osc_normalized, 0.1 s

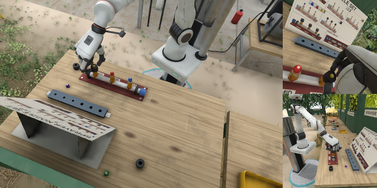R 611 -182 90, -1 -1 -100, 100 2 -1, 23, tips 24 35 155, 24 97 156, 9 62 105, -14 57 94, -30 55 84. Camera 946 340 767, -47 -29 -83, -64 76 9

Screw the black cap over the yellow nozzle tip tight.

[0.005, 0.002, 0.000, 0.004, 0.001, 0.177, 0.66, 0.000, 0.000, 0.000, 0.000, 0.000, 0.000, 0.000, 0.000, 0.000, 0.000, 0.000, 0.000, 0.000, 0.000, 0.000]
